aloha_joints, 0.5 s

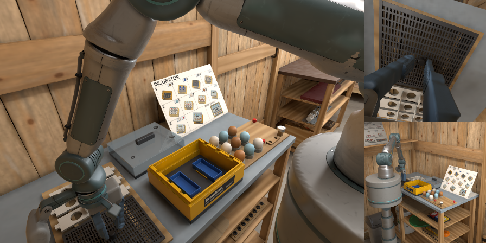R joints -63 62 90 -1 28 47, 299 529 893, 1 0 -100, -29 96 0, 25. Torso joints 375. Base. Camera -115 449 1420, 82 -30 -49, -37 -93 -5
[-1.103, 1.086, 1.566, -0.010, 0.482, 0.820, 0.28, 0.375, 0.000, 0.000, 0.000]

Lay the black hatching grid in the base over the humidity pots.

[-1.101, 1.129, 1.544, -0.010, 0.460, 0.817, 0.28, 0.375, 0.000, 0.000, 0.000]
